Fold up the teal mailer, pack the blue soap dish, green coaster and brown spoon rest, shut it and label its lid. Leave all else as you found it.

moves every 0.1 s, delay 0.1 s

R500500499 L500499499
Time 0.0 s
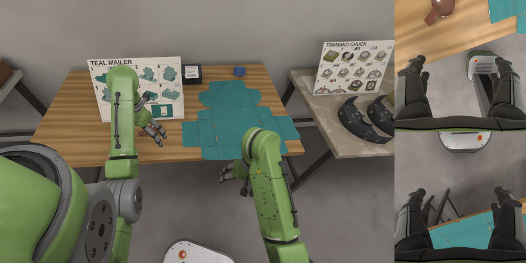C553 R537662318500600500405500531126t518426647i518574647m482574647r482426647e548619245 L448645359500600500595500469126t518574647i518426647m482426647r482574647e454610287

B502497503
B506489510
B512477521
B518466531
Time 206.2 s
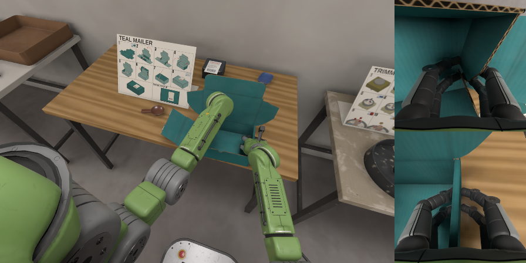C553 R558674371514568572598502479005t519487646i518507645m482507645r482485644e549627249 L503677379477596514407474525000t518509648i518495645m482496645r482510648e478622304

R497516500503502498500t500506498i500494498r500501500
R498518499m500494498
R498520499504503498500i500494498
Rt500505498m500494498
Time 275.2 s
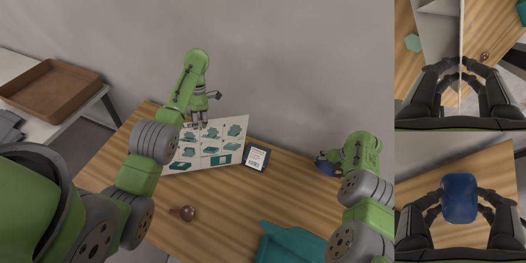C553 R649699352513598514573500432056t518463646i518535646m482538646r482457646e594607288 L500651375504597475516474405000t519507646i518494646m482494645r482507646e472595317

hold
hold
L497499492500503500500
L495499486499506500500
L494499482498510500500
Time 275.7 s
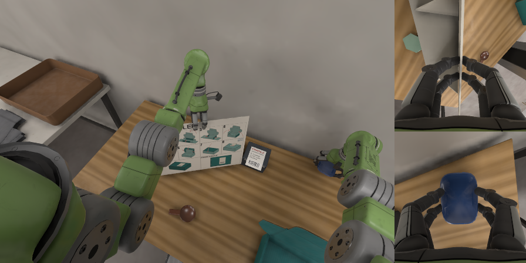C553 R649699352513598514573500432056t518463646i518535646m482538646r482457646e594607288 L499651372503597474512474404000t519507646i518494645m482494645r482507646e472596315

L494499482497513500500
L493500483497515501500
L492500485497516501500
L491501485497516501500
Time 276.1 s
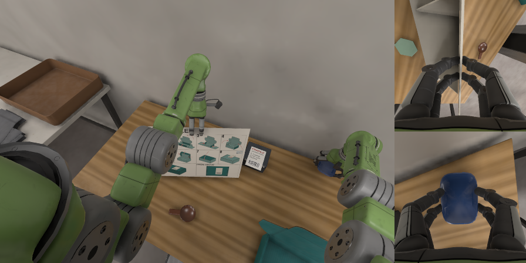C553 R649699353513598514573500432056t518463646i518535646m482538646r482457646e595607288 L496652366497596471492471405000t519507646i518494645m482494645r482507646e472596311

L490501485497515500500
L490501485497515500500
L490501485497515501500i500526485m500525485
L490501485497515501500
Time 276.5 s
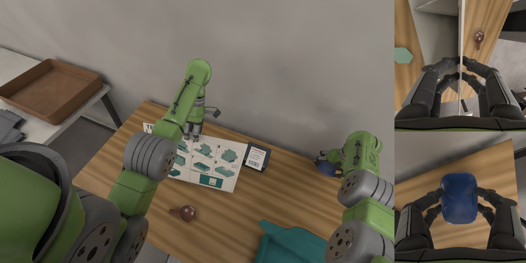C553 R649699352513598514573500432056t518463646i518535646m482538646r482457646e595607288 L493653360489594469472467410000t519507646i518494645m482494645r482507646e471596307

L490501486497515501500
L493500491498510500500
hold
L499499499499500500500
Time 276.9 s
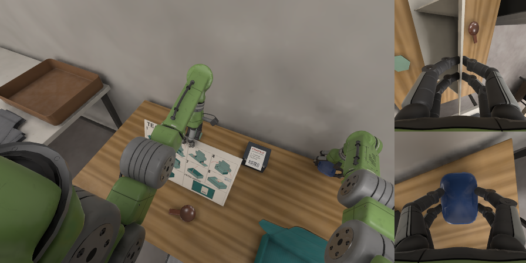C553 R649699353513598514573500432056t518463646i518535646m482538646r482457646e595607288 L490653357485594469459465416000t519507646i518494645m482494645r482507646e471596304

L499499499
hold
L498499498
L497502494
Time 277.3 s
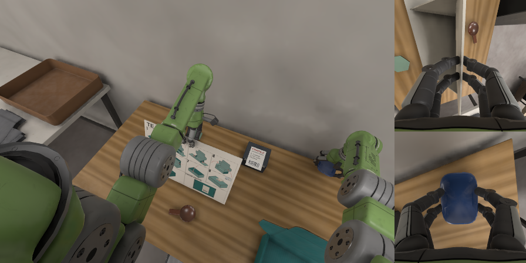C553 R649699352513598514573500432056t518463646i518535646m482538646r482457646e594607288 L490653356485593468459464416000t519507646i518494645m482494645r482507646e471595304

L496504491
L496506490
L496506491
L500506501
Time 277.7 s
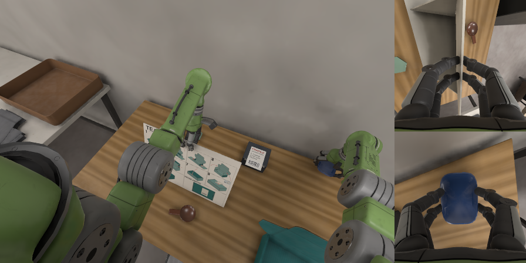C553 R649699353513598514573500432056t518463646i518535646m482538646r482457646e595607288 L489656353485593468459464416000t519507646i518494645m482494645r482507646e470598301

L505506511499500501500
L508506516t500481489i500525485m500525486r500473483
L508507517499500500500
L507507516499500500500
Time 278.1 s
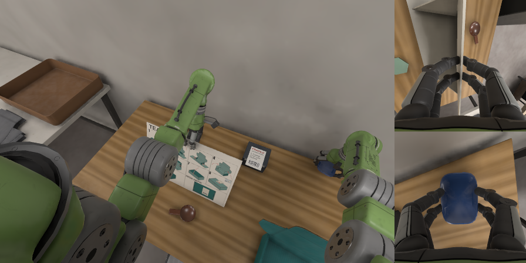C553 R649699353513598514573500432056t518463646i518535646m482538646r482457646e594607288 L492659359484593466460462417000t519507646i518494645m482494645r482507646e473599308

L506507515
L506508514500500500500
L505508513500500500500
L503505507
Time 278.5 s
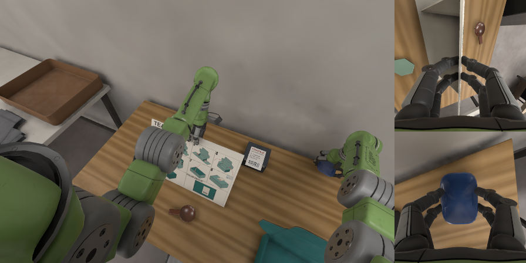C553 R649699353513598514573500432056t518463646i518535646m482538646r482457646e594607288 L495662366483592464460461417000t519506646i518494645m482494645r482506646e476600316

L500502502
hold
hold
R490501487 L498501498t500486492i500520490m500520490r500480489
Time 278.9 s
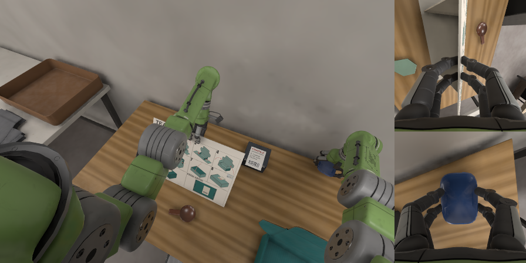C553 R649699352513598514573500432056t518463646i518535646m482538646r482457646e594607288 L496663367483592465460461417000t519506646i518494645m482493645r482506646e476600317

R482505477 L498501498t500495498i500507497m500507497r500493497
R477509469 Lt500501500i500499500m500499500r500501500
R477508469 Li500501500m500501500r500499500
R476512469 L500489502505500498500i500500499m500500499r500501500
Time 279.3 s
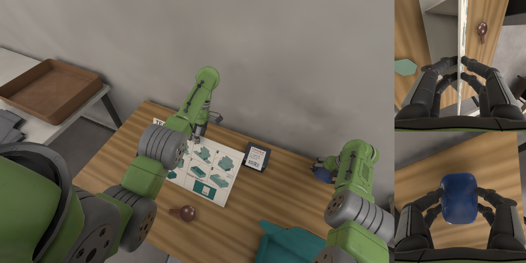C553 R641702342513598515573500432056t518463646i518535646m482538646r482457646e584618276 L496663367483592465460461417001t519508646i518491646m482491646r482508646e476600317

R478516471 L503473509512500495500t500501500i500500499m500500499
R484523478 L504463516516500492500t500504499i500496499m500496499r500504499
R491531488 L501461518516500492500t500512500i500489500m500489500r500512500
R497528496 L497463521516500492500t500516501i500484501m500484501r500517501e491493493
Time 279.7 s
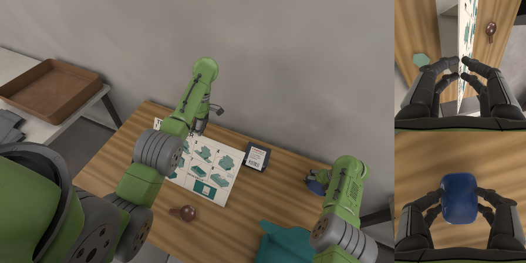C553 R635712334513598515573500432056t518463646i518535646m482538646r482457646e579625269 L497650374492598484457482411010t519513646i518487645m482487645r482512646e474599313

R499519499 L495465523516500492500t500518501i500481501m500481501r500519501
R499512499 L493466524517500492500t500517500i500481500m500481500r500519500
R498510499i500485497m500482497r500524496 L491466523517500492500t500513500i500486500m500486500r500514500
R499506499t500502500i500493499m500492499r500511499 L493475514512500494500
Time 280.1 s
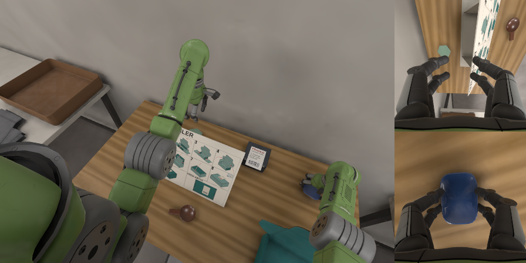C553 R635719333513598515573500432056t518463646i518535646m482538646r482457646e580626270 L495635384504600508457509410053t519535647i518466646m482466646r482534647e470599309

R498504498t500499500i500501500m500500501r500500501 L496489505
Rm500501500r500499500
Rt500498500i500502500m500501500r500499500 Li500499500r500501500
Rt500497500i500503500m500501499r500499499 L500500500
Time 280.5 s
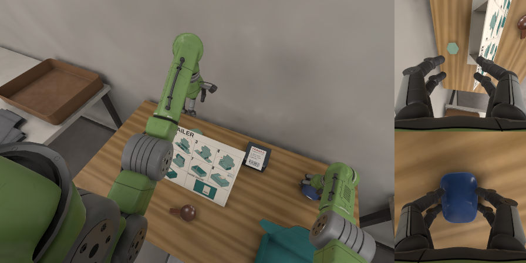C553 R635719334514598515573500432057t519462646i518536646m482542647r482454647e581626271 L495633386506599513457514411059t519537647i518463646m482463646r482537647e469599310

Rt500495500i500505500m500502499r500498499
Rt500487501i500515501m500508500r500492500
Rt500480500i500520501m500515500r500485500
Rt500476499i500518500m500516500r500485500
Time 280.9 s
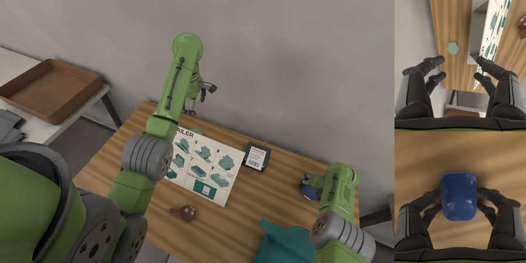C553 R635720333513598515573500432084t519449647i518549647m482550647r482446647e580626270 L495633386506599513457514411059t519538647i518462646m482463646r482538647e469599309

Rt500489500i500510500m500510500r500492500
Rt500499500r500499500
Rr500503500
Rt500503500
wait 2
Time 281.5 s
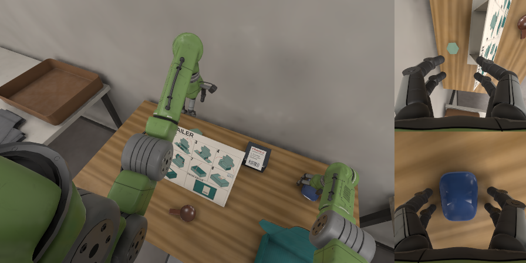C553 R635720333513598514573500432102t519441646i518559647m482560647r482440646e580626271 L495633386506599513457514411059t519538647i518462646m482463646r482538647e469599309

hold
R500495499498500502500
R500490500494500505500
R501485501492500508500
R500485501491500509500
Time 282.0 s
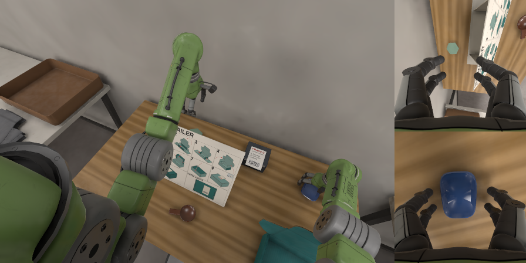C553 R635717333507599508573500432102t519441646i518559647m482560647r482440646e585621275 L495633386506599513457514411059t519538647i518462646m482463646r482538647e469599310

R500489500493500506500
R499494499e506496507
Re500503501
hold
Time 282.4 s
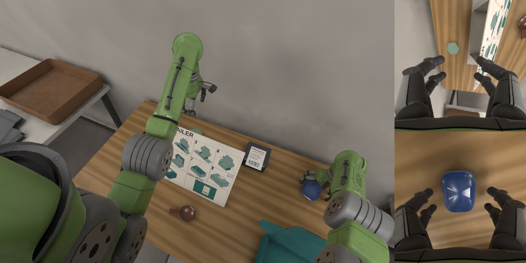C553 R635714333502600501573500432102t519441646i518559647m482560647r482440646e588617279 L494632386506599513457514411059t519538647i518462646m482463646r482538647e469599309

hold
hold
L500500500
R499499498
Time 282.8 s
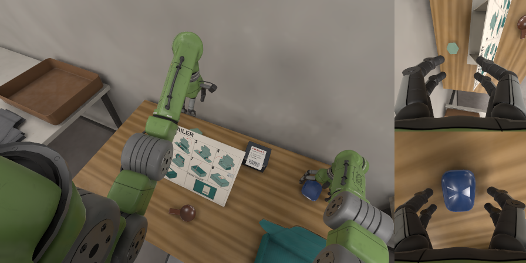C553 R635714333502600501573500432102t519441646i518559647m482560647r482440646e588617279 L495632386506599513457514411059t519538647i518462646m482463646r482538647e469599310

L500500500
hold
hold
hold
R498506499500498500500t500502500i500498500m500497500r500503500
